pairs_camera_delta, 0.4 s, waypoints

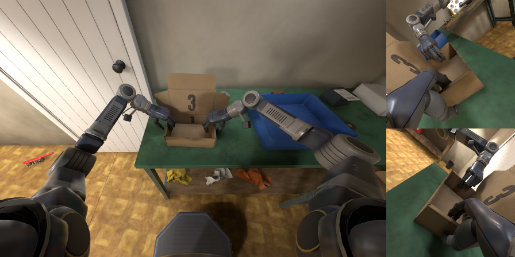R 95 10 656, -14 60 78, -99 -14 -8, 31, tips 15 23 124, 23 70 125, 6 69 125, -10 42 59, -22 39 60. L -136 -5 661, 15 63 76, -99 5 15, 31, tips 15 -23 125, 24 -69 125, 7 -70 126, -10 -40 67, -22 -39 59. Base. Head 0 50. Camera 554, 0 -65 -76

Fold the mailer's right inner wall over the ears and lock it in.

R: position x=+4 y=+9 z=+8 rotation rx=-2.0 ry=+0.4 rz=-0.3 grip=+1 thumb thumb_x=+0 thumb_y=+0 thumb_z=+0 index index_x=+0 index_y=+0 index_z=+0 middle middle_x=+0 middle_y=+0 middle_z=+0 ring ring_x=+0 ring_y=-2 ring_z=+11 little little_x=+0 little_y=+0 little_z=+0 | L: position x=-2 y=+6 z=+7 rotation rx=-1.2 ry=-0.6 rz=+0.3 grip=+1 thumb thumb_x=+0 thumb_y=+0 thumb_z=+0 index index_x=+0 index_y=+0 index_z=+0 middle middle_x=+0 middle_y=+0 middle_z=+0 ring ring_x=+0 ring_y=+1 ring_z=-1 little little_x=+0 little_y=+0 little_z=+0 | base forward=+0 left=+0 turn_left=+0.0
